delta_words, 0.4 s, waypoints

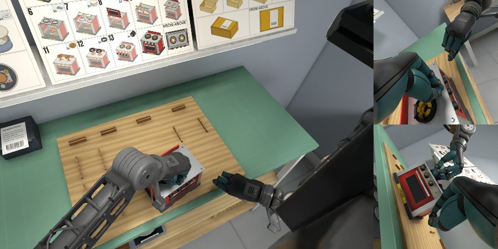R 165 714 329, -50 66 56, -81 -59 -2, 3, tips 15 33 124, 16 59 126, 7 43 68, -10 41 60. L 28 657 303, 4 100 4, -77 5 -64, 0, tips 16 -42 123, 23 -50 125, 7 -49 125, -10 -42 58. Base. Camera 798, 7 79 61, 100 -9 0

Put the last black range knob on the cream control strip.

R left 18 up 10 near 12 tipaway 16 ccw 6 tipleft 5 close 3t500506499i501495498m500500500r500499500 L right 2 down 14 near 1 tipaway 0t500495499i500502498m499502499r500500500 B500500500
